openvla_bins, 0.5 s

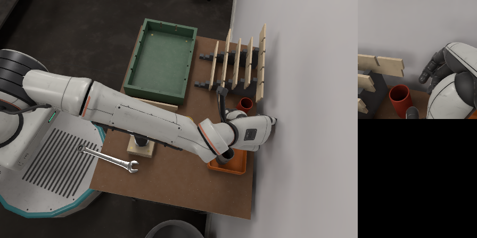R 224 -19 783, 9 -29 95, 98 18 -3, 33, tips 22 29 159, 22 106 161, 9 62 106, -14 57 94, -30 56 85. Camera 772, 7 -39 -92

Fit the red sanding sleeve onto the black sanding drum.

128 122 128 94 132 184 62 128 128 128 129 123 128 128 128 128 128 128 128 128 128 128
